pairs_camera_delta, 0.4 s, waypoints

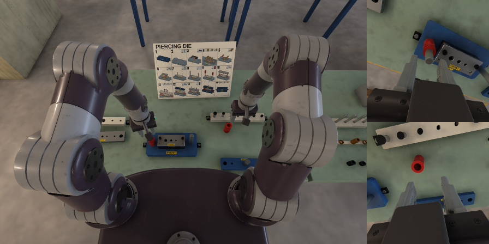R 252 -11 834, 1 49 87, 100 0 -1, 48. L -157 45 792, 0 48 88, 97 -22 12, 39. Base. Head -1 61. Camera 1727, 0 -48 -88

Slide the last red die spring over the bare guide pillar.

R: position x=-21 y=+12 z=+48 rotation rx=+0.5 ry=-0.4 rz=+0.3 | L: position x=-75 y=-17 z=-49 rotation rx=-0.6 ry=+2.0 rz=+4.2 | head pan=-0.1 tilt=+0.0
